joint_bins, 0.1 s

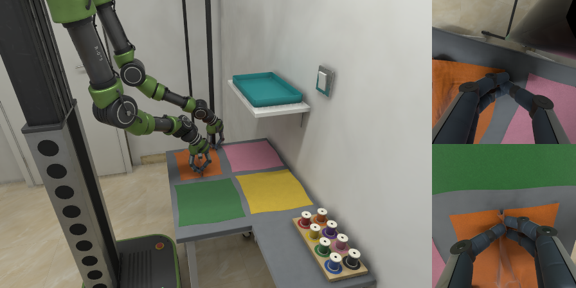R joints -46 4 61 -43 -43 -107, 399 32 32, 0 0 -100, -100 0 0, 0, tips 0 -6 142, 12 8 144, -12 9 145. L joints 1 7 53 -16 -21 -158, 512 238 16, 0 0 -100, 99 17 0, 0, tips 0 2 142, 12 -1 145, -12 -1 145. Torso joints 845. Base. Camera 263 -1042 777, 17 85 -50, 98 -21 -3

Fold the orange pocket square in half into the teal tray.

128 128 128 128 128 128 0 128 128 128 128 128 128 128 128 128 128 128 128 128 128 128 0 128 128 128 128 128 128 128 128 128 128 128 128 128
